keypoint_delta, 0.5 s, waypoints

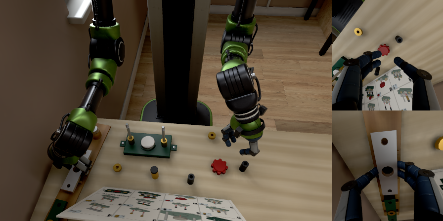R -319 755 319, 0 100 0, 97 0 -24, 37, tips 0 -27 145, 12 27 147, -12 27 147. L 202 645 340, 0 100 0, 63 0 -78, 28, tips 0 23 145, 12 -22 146, -12 -22 147. Base. Camera 1542, -2 80 59, 100 2 0

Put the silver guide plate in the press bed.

R547445525515500484487500519t500526490i500479493m500478493 L500499500t500500500i500500500m500500500 B501500500
